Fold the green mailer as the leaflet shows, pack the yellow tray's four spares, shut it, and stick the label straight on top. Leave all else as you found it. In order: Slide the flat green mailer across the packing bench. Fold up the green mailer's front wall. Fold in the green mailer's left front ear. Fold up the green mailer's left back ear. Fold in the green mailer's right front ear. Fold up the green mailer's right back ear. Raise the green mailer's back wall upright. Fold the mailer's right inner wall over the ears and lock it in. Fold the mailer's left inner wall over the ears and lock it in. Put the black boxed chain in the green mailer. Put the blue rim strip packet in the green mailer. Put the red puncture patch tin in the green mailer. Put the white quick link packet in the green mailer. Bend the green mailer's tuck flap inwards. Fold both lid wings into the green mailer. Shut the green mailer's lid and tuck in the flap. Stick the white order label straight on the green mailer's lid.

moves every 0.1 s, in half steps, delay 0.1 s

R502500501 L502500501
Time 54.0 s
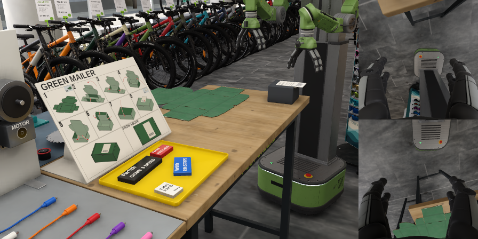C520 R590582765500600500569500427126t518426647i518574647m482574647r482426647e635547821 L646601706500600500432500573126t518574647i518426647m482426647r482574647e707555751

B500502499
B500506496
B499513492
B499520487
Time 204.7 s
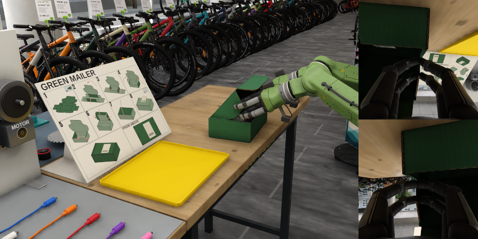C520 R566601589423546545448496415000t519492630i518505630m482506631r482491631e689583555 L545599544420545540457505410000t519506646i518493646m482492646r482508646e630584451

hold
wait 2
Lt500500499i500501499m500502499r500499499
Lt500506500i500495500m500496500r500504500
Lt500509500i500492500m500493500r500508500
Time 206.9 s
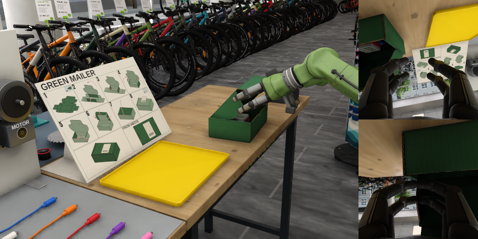C520 R566601590423545545449496414000t519492630i518505630m482506631r482491631e690583554 L543585525425554538443477421040t519528647i518472647m482472647r482528646e641577449

Re500506500 L495424524442566503500e418488585
Re500506500 L504430538439566503500e402470580
Re500506500 L520450567445556503500e411458569
L536470595453546503500
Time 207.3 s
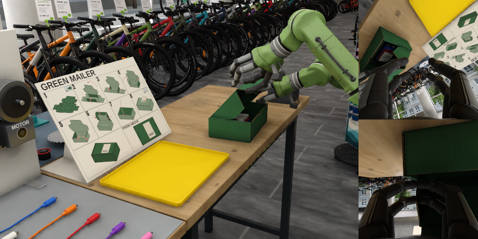C520 R566602590423545545448496414000t519492630i518505630m482506630r482491631e690584554 L543570530443570542418452470040t519528647i518472647m482472647r482528646e626574466

L549490611457540505500
L552500617462536506500
Re499500501 L553508616463534505500e475454574
L550510610465534504500
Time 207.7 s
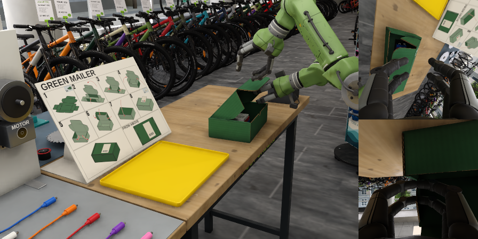C520 R566602590423545545448496414000t519492630i518505630m482506630r482491631e690585555 L552567552452581533417446513040t519528647i518472647m482472647r482528646e614565481

L539516584473526504500
L526524556484518501500
L514534526494510500500
L503536506
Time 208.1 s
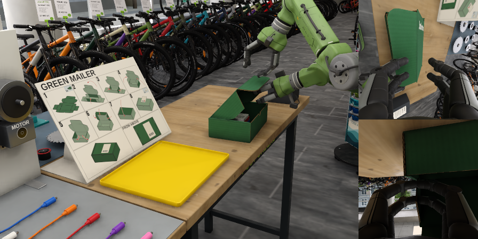C520 R566602590423545545448496414000t519492630i518505630m482506630r482491631e690585555 L561571571456586524423450540040t519528647i518472647m482472647r482528646e611558494

L500524497
L499510496500500500500
hold
hold
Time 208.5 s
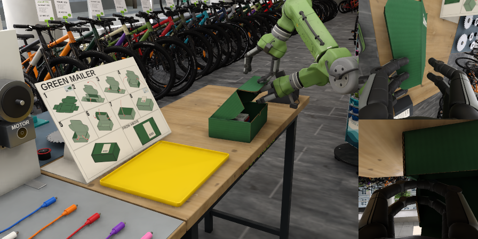C520 R566602590423545545448496414000t519492630i518505630m482506630r482491631e690585554 L561576572456587524424450541040t519528647i518472647m482472647r482528646e611560494

hold
hold
hold
L500500497
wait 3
Rt500499499i500501499m500499499r500503498
Rt500495500i500507500m500505500r500498499
Rt500493501i500510500m500509500r500494499 Li500499500
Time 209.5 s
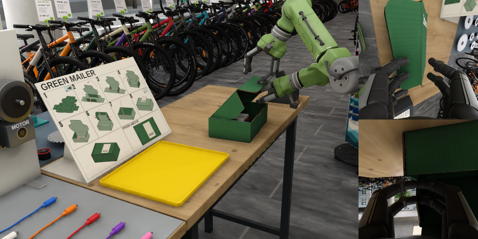C520 R566602590423545545448496414000t519491630i518505630m482506630r482491631e690585554 L561576571456587524424450541040t519528647i518472647m482472647r482528646e611560494

Rt500494501i500509501m500509501r500494500
R500498497r500495500
Rm500503500r500498500
hold
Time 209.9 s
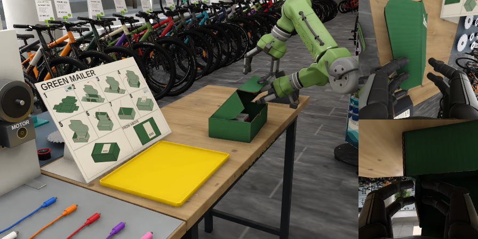C520 R566602590423545545448496414014t519484631i518515630m482515631r482485631e690585555 L561576571456587524424450541040t519528647i518472646m482472647r482528646e611560494

R503498497i500501500
R514494492 L500502497
R529490484 L500504497
R534488481 L501506499
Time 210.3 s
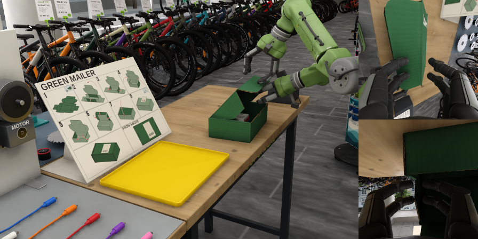C520 R567601589423545544448496414016t519484631i518516631m482516631r482484631e691584555 L561576571456587524424450541040t519528647i518472646m482472647r482528646e611560494

R538490485500502500500 L501506499499500499500
R539494512501510501500 L501504499m500499500
R539500543500516500500 L501504499i500498501
R534504561503518497500 L501504499
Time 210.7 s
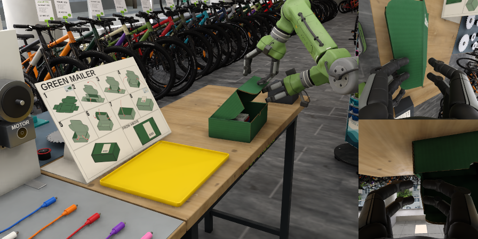C520 R576600589425545548445496417016t519484631i518516631m482516631r482484631e698582555 L561577571457587523423451542039t519528647i518473646m482473647r482528646e611560494

R527504566507512490500
R512502550519488476500
R497498531529460461500
R487496518533444451500 Li500497501
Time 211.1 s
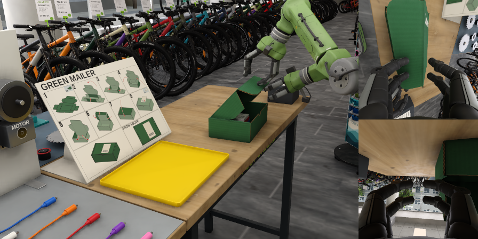C520 R580601601429549551447511416016t519484631i518516631m482516631r482484631e698582549 L561578571457587523423451542039t519528647i518473647m482472647r482528646e611561494

R480494517538438447500
R476494515539436446500
R473496515539434443500
R470496515541430441500
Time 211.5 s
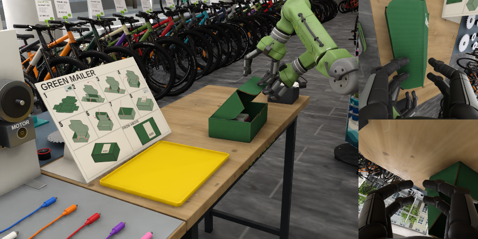C520 R575600605432565535499546411016t519484631i518516631m482516631r482484631e685585549 L561578571457587523423451542039t519528647i518473647m482472647r482528646e611561494

R470496515542430440500 Li500496501
R470498509539432440500 Li500496500
R469500502532436447500 L500500497501500499500
R468506489518448464500
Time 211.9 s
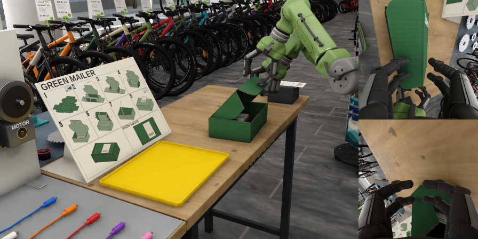C520 R569601607449582526560555442016t519484631i518516631m482516631r482484631e664585559 L561578572457587523423451542040t519528647i518472647m482472647r482528646e611561494

R465518470492472491500
R468528461474492511500 L503500497
R481530471480500511500 Li500498501
R493524484490500507500
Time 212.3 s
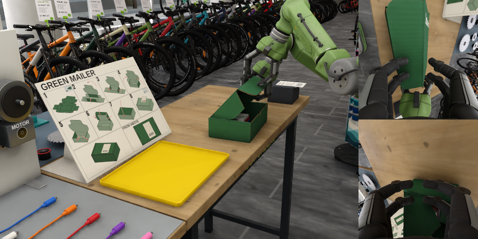C520 R562605602450586511572549451016t519484631i518516631m482516631r482484631e655584563 L561578571458587523423452542041t519528647i518471646m482472647r482528646e611561494

R497518491
hold
Rm500504503 Li500499500
Rm500505504
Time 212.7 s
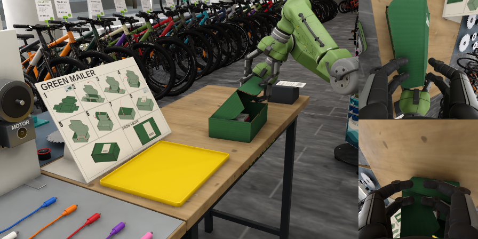C520 R562606601449585508572548450016t519484631i518516631m482512628r482484631e656584563 L562578571457587523423451542042t519528647i518471647m482472647r482528646e611561494

Li500500501
R499514496m500506505
Rm500506505 L497504500500498500500i500501500
Rm500507505 L497512503500494500500
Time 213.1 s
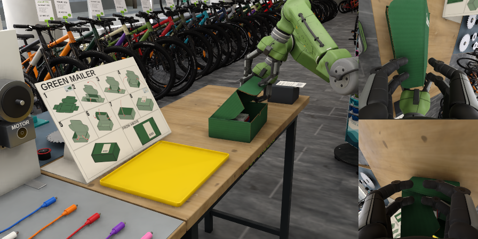C520 R562606601449585508572548450016t519484631i518516631m482513629r482484631e656584563 L561578571457587523423451541042t519528647i518470647m482472647r482528646e611561494

Rm500508505 L496522507500492500500
L490528507500494500500
Rm500509505 L484528507
L481526507499500496500
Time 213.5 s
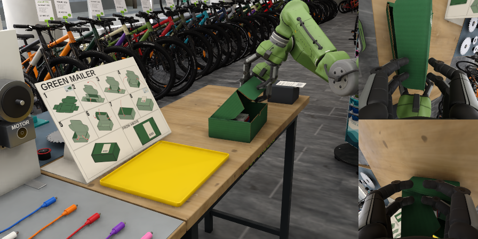C520 R562606601449585508572548450016t519484631i518516631m482513630r482484631e656584563 L560582573456588521421452538040t519528647i518472646m482472647r482528646e611562495

Rm500509505 L483526505497500491500
Rm500510504 L484524504497500491500
Rm500510504 L489526503497500494500m500501500
L494526500499500496500m500501500
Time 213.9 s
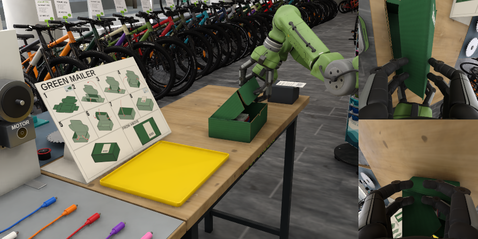C520 R561606601449585508572548450016t519484631i518516631m482514631r482484631e655584563 L558587574461590519419457539041t519528647i518471647m482471647r482528646e609562497

Rm500510504 L500528497500502500500
Rm500511504 L504530496503502506500i500501500
L507532496505500509500r500499500
L509534495507500513500
